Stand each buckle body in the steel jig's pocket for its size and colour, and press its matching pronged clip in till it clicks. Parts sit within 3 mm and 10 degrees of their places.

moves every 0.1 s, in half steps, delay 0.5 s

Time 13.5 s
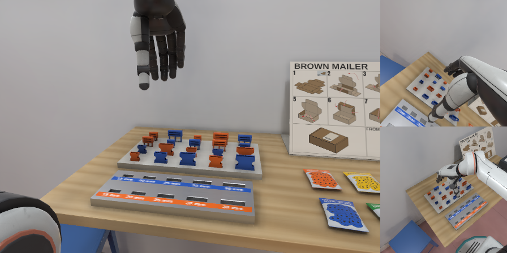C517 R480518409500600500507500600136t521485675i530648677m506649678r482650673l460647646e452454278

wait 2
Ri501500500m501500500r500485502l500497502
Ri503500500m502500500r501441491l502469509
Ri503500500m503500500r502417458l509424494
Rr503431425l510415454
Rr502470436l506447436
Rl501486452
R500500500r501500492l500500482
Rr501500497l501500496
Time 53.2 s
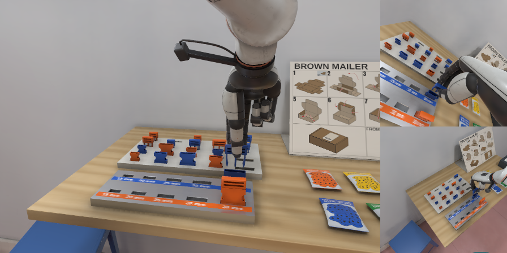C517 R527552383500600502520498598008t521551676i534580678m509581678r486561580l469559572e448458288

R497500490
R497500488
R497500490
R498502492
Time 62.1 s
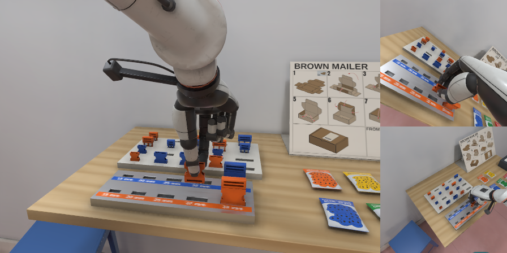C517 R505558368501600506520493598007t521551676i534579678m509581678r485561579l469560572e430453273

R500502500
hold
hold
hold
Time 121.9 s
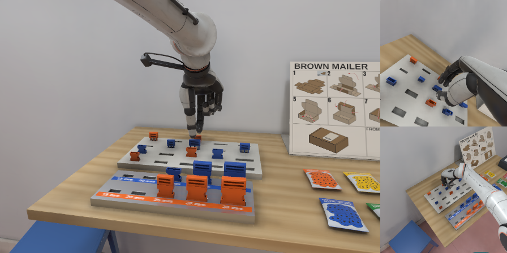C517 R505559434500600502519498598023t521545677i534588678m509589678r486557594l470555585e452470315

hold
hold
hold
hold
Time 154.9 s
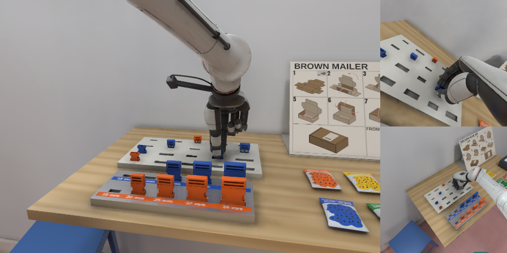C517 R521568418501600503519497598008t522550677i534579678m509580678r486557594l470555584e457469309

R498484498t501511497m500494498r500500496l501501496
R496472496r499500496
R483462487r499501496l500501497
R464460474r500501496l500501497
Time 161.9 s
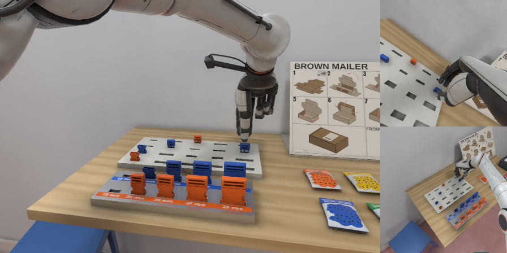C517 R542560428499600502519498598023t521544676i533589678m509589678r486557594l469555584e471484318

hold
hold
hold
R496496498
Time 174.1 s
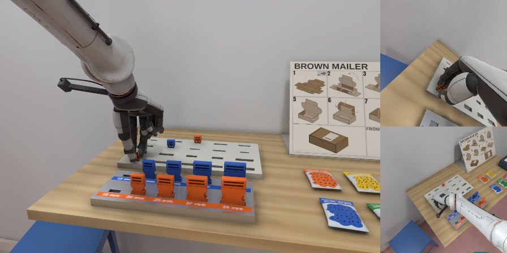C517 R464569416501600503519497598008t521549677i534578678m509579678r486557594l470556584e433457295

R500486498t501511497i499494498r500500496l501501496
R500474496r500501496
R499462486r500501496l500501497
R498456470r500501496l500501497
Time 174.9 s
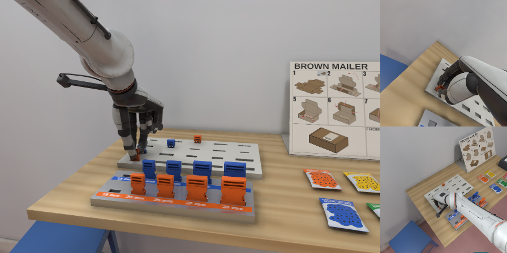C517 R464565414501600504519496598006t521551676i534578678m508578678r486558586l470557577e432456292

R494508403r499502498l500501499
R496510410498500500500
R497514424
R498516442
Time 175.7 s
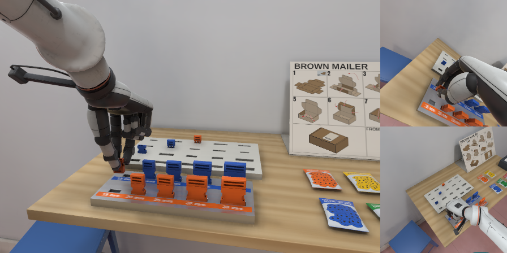C517 R462561380501600505520494598006t521551676i534578678m508578678r485560580l469560573e420453260

hold
R500500500
hold
hold
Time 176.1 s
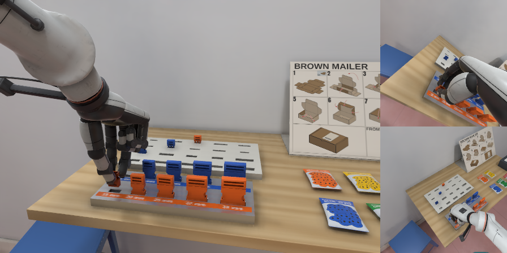C517 R461564375501600504520496598006t521551676i534578678m508578678r485560580l469560573e419454258

R500502500
R500504498
R500506498
R500506500
R500508500t500511497m500495498r500501499
R500510498
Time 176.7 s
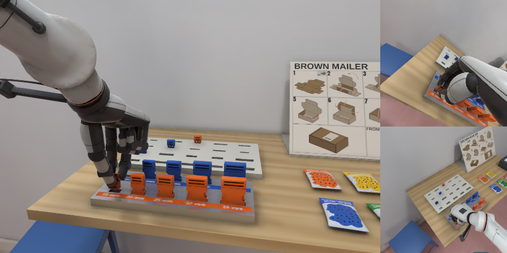C517 R461565375501600504519496598006t521551676i534578678m508578678r485560580l469560573e419454258

R500510498
R500510500
R500508498
R500504498
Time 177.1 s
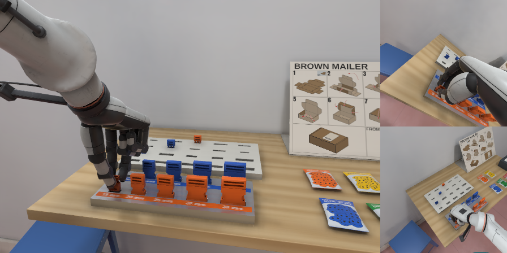C517 R461566375501600504520496598006t521551676i534578678m508578678r485560580l469560573e419453259

R500502500
hold
hold
hold
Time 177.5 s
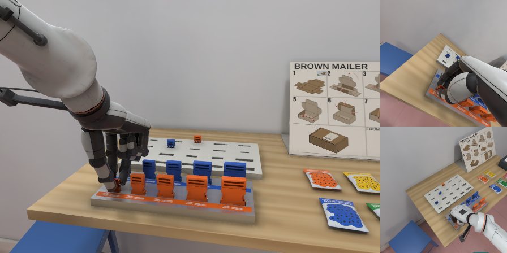C517 R461569375501600504519496598006t521551676i534578678m509579678r486561579l469560573e420453260

R500498498t500505499i499497499m500497499
Rt500499500i500499500m500499500
R500498500i500501500m500501500
R500498500t500499500i500502500m500502500
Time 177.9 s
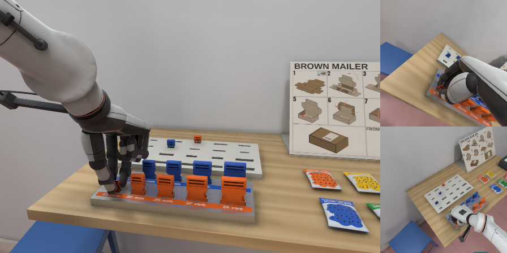C517 R461569375501600504519496598006t521551676i534578678m509579678r486561579l469560573e420453260

Rt500499500i500503500m500503500
R500494500t500498500i500503500m500503500
R500480500t500494500i500508500m500508500r500500504l501497503
R502464502t500496500r500498505l500498504
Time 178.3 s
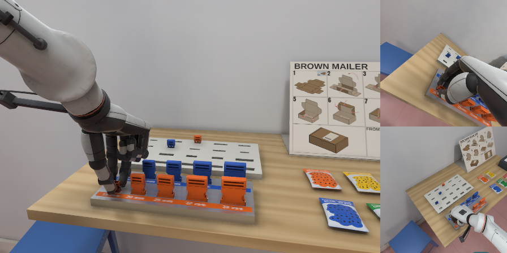C517 R461569375501600504519496598008t521549677i534578678m509579678r486561579l469560573e420453260

R509448513r500497510l501497508
R518440529l501499505
R535450554r500500505
R548470575r500500503l501500502
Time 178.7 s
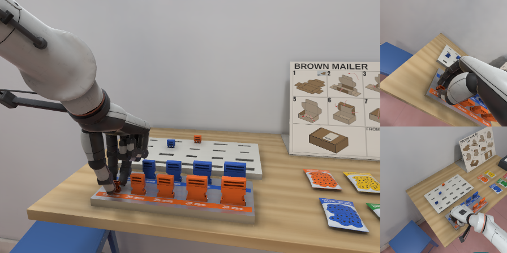C517 R461568375501600504520496598013t521548676i534582678m509582678r486561580l469560573e419453259

R555486588r500500503l501500502
R557496590l500500502
R559500592r500499502l500500502
R558502594l500500502
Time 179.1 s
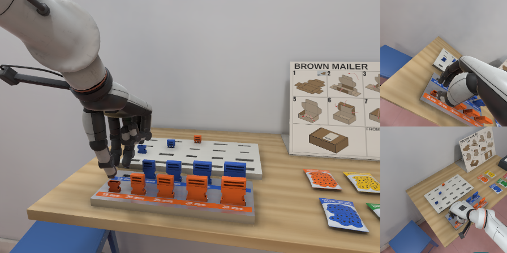C517 R464557379501600504520496598023t521544676i534588678m509589678r486558590l469556580e420453261

R557502592
R557502592l501499501
R557500592
R557500592
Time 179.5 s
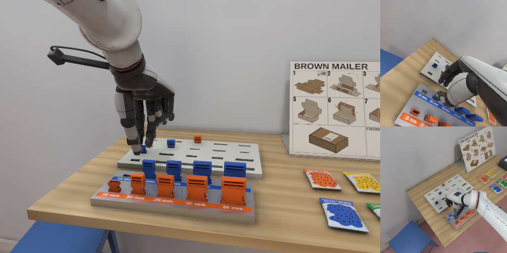C517 R476554398500600502519498598023t521544676i534588678m509589678r486558593l469556583e431454281

R558502594504500498500
R557504592
R553512585
R547518577504500498500
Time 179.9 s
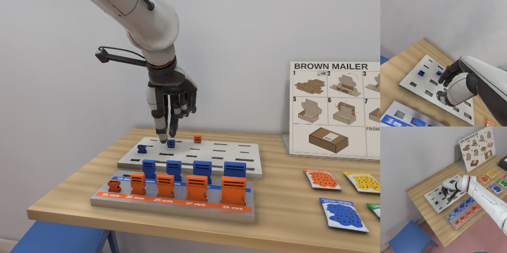C517 R489555418500600502519498598023t521544676i534588678m509589678r486557594l470555584e442460300

R533526554
R516530527
R505520510
R502508502
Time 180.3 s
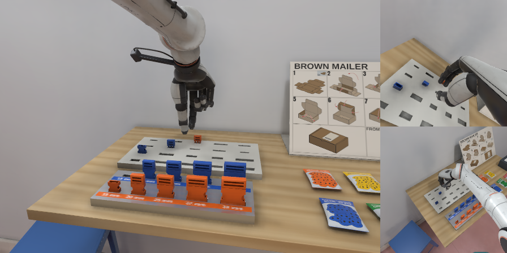C517 R502556438500600502519498598023t521544676i534588678m509589678r486557594l470555585e452473318

hold
R498500498
hold
hold
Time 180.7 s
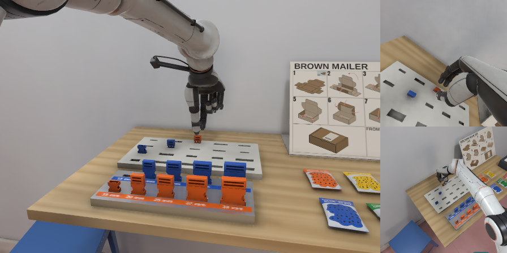C517 R509562448500600502519498598023t521544676i534588678m509589678r486557594l470555585e457481325

hold
hold
hold
R498496498
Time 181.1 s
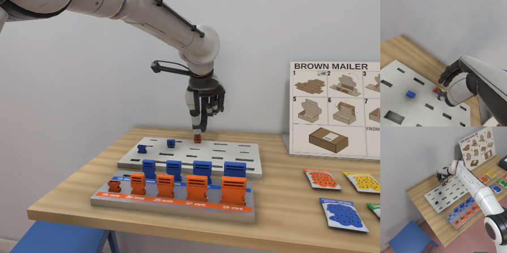C517 R509562448501600503519497598023t521544676i534588678m509589678r486557594l470555585e456480325

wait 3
R498508498
R498518498
R498522498
R498520498t500503500i500498500m500497500
R500516498t500505500i500496500m500495500
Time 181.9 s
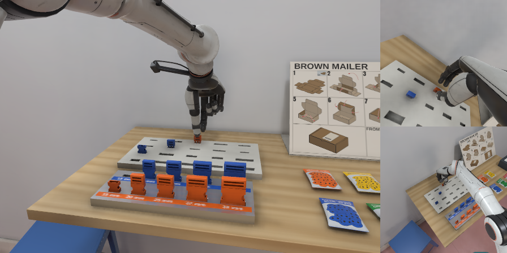C517 R509562448501600503519497598023t521544676i534588678m509589678r486557594l470555585e456480325

R500510498i500496500m500495500
Rt500504500i500495500m500494500
Rt500504500i500495500m500494500
Rt500504500i500495500m500494500
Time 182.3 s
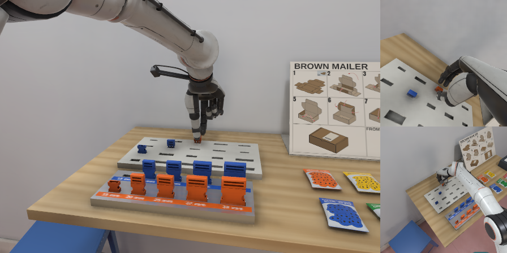C517 R508566448501600503519497598023t521544676i534588678m509589678r486557594l470555585e457481326

Rt500504500i500495500m500494500
Rt500502499i499499500m500498499
Rt501507498i499498499m500497498r500501498l500501498
Rt501512496i499496498m499496497r500500496l501500496
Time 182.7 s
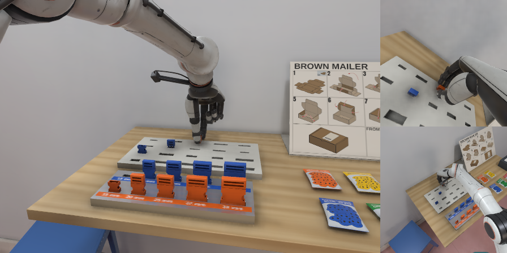C517 R508568448501600503519497598011t521550677i534583678m509582678r486557594l470555585e457481326

Rt501514496i499495498m499494497r500500496l501501496
R498496498i499494498r500500496l501501496
R498484498m500493497r500500496l501501496
R496470496r500501496
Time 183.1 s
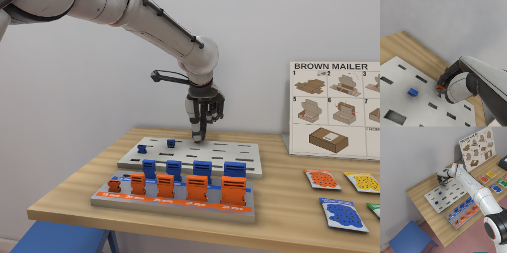C517 R508568448501600503519497598008t521550677i534580678m509578679r486557594l470555585e457481326

R485460477r500501496l500501497
R471458454r500501496l500501497
R456462429
R445472414r499501496l500501497
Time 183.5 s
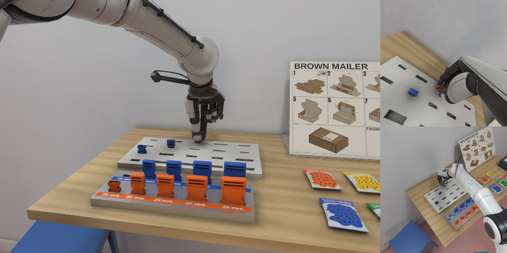C517 R508568448501600503519497598006t521552676i534579678m509578678r486557589l470557579e457481326

R441480408
R441484408
R440486406r500502499l500501499
R440486406
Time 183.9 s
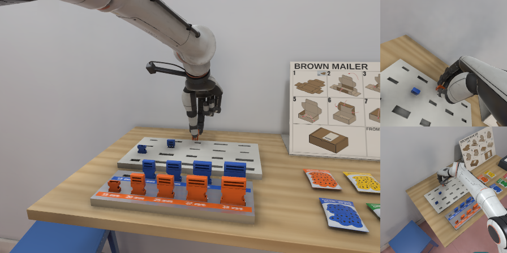C517 R504560442501600504519496598006t521552676i534579678m509578678r486558584l470558575e451471317

R440486406
R440486406496498504500r499502499
R441486408
R442488406498498502500
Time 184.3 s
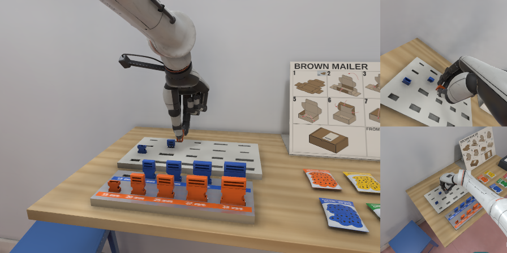C517 R492556422501600505519495598006t521552677i534579678m509578678r486558580l469559573e441459298

R442490406
R443496410496498502500
R452508427
R465520444
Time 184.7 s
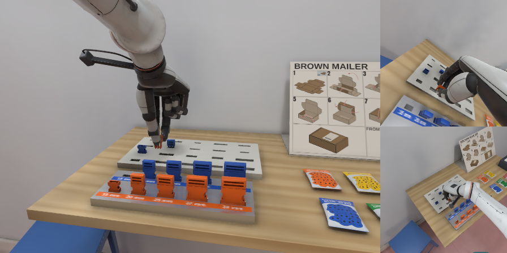C517 R478554402501600505519495598006t521552677i534579678m509578678r486561580l469560572e430453279

R480526467
R491524485
R498516498
R500508500
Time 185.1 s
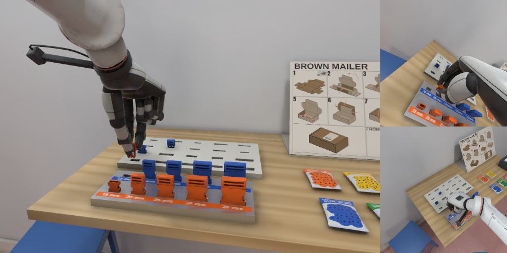C517 R466552383501600506518494598006t521552677i534579678m509578678r485561579l469560572e420453260

hold
hold
R500500500
hold
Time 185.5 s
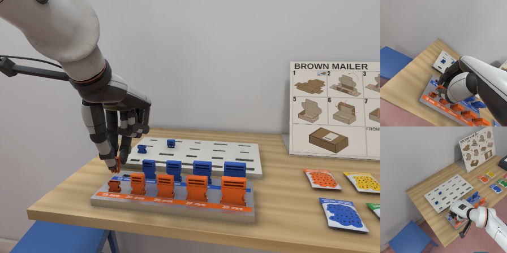C517 R462558377501600504518496598006t521552677i534579678m509578678r485561579l469560572e418454257

hold
hold
hold
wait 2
R502500500
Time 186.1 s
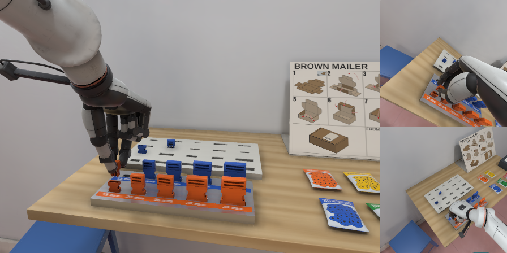C517 R462558377500600504518496598006t521552677i534579678m509578678r485561579l469560572e419454258

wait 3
R500500496
R498500492
R499500490
R499500490
R500504492
R500506494
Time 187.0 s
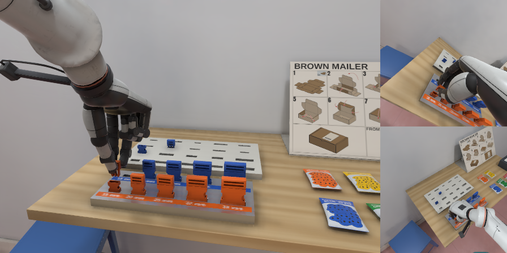C517 R462559377500600504518496598006t521552677i534579678m509578678r485561579l469560572e419454258

R500508496
R500508498
R500508498
R500508500
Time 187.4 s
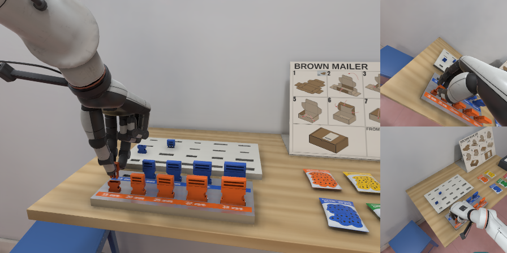C517 R462559375500600504518496598006t521552677i534579678m509578678r485561579l469560572e418454256

R500508500
hold
hold
hold
